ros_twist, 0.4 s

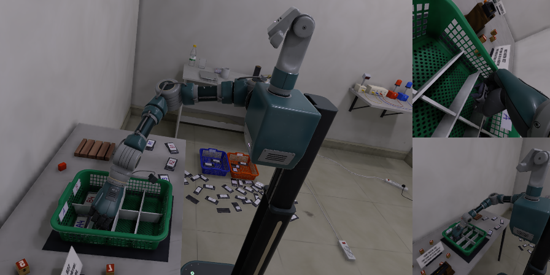R 529 170 46, 31 -7 -95, 0 100 -7, 21, tips 15 22 125, 15 73 126, 6 43 71, -10 41 65, -21 39 58. Base. Camera 371 823 784, -13 -86 -49, -98 4 21

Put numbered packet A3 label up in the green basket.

twist: {linear: {x: 0.000, y: 0.000, z: -0.046}, angular: {x: 0.00, y: 0.00, z: 0.00}}
gripper: {position: 0.017}
thumb: {thumb_x: 0.000, thumb_y: 0.000, thumb_z: 0.000}
index: {index_x: 0.000, index_y: 0.000, index_z: 0.000}
middle: {middle_x: 0.000, middle_y: 0.000, middle_z: 0.000}
ring: {ring_x: 0.000, ring_y: 0.000, ring_z: 0.000}
little: {little_x: 0.000, little_y: 0.000, little_z: 0.000}
cmd_vel: {linear: {x: 0.000, y: 0.000}, angular: {z: 0.000}}
